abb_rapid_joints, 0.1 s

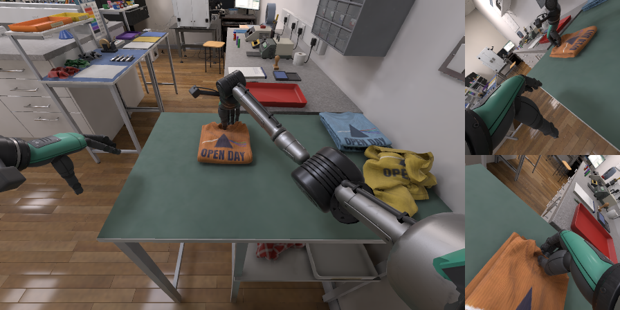R joints 64 9 -34 56 16 -78 32, 695 -143 915, -8 1 -100, 98 -18 -8, 0, tips 16 47 120, 20 61 125, 4 59 124, -12 56 121, -28 58 109. L joints 30 66 -23 118 76 -52 -5, 500 215 981, 18 -16 -97, -75 61 -24, 96, tips 15 12 123, 21 -106 124, 5 -107 126, -12 -107 122, -28 -104 102. Torso joints 267. Base. Head -14 38. Camera 127 -21 1326, 70 -19 -69, -24 -97 2
T_ROB_R: MoveAbsJ [64.2,8.7,-33.6,55.9,16.4,-77.6,32.2], vmax, fine, tool0;
T_ROB_R: g_MoveTo 0.0;
T_ROB_R: Set_thumb [15.9,46.9,120.3];
T_ROB_R: Set_index [20.1,60.9,124.6];
T_ROB_R: Set_middle [3.5,59.4,124.1];
T_ROB_R: Set_ring [-12.4,56.1,121.5];
T_ROB_R: Set_little [-27.6,57.9,109.5];
T_ROB_L: MoveAbsJ [30.2,66.4,-23.0,117.8,76.3,-51.8,-4.7], vmax, fine, tool0;
T_ROB_L: g_MoveTo 96.0;
T_ROB_L: Set_thumb [15.5,12.4,123.0];
T_ROB_L: Set_index [20.9,-106.0,124.1];
T_ROB_L: Set_middle [4.5,-106.9,125.6];
T_ROB_L: Set_ring [-12.4,-107.0,121.8];
T_ROB_L: Set_little [-28.3,-104.5,102.0];
Set_torso [267.4];
Set_base [0.0,0.0,0.0];
Set_head [-14.0,38.1];

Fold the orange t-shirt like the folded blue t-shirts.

T_ROB_R: MoveAbsJ [64.6,8.8,-33.5,56.5,16.6,-79.1,32.0], vmax, fine, tool0;
T_ROB_R: Set_thumb [18.6,64.5,111.2];
T_ROB_R: Set_index [20.2,45.3,119.0];
T_ROB_R: Set_middle [4.3,54.2,121.8];
T_ROB_R: Set_ring [-12.4,56.3,121.4];
T_ROB_R: Set_little [-27.5,57.8,109.5];
T_ROB_L: MoveAbsJ [30.2,66.5,-23.0,117.8,76.3,-51.8,-4.7], vmax, fine, tool0;
T_ROB_L: Set_thumb [15.4,12.2,123.1];
T_ROB_L: Set_index [20.8,-105.9,124.2];
T_ROB_L: Set_middle [4.4,-106.7,125.6];
T_ROB_L: Set_ring [-12.4,-107.7,121.4];
T_ROB_L: Set_little [-28.2,-104.3,102.6];
Set_base [0.0,-0.2,0.0];
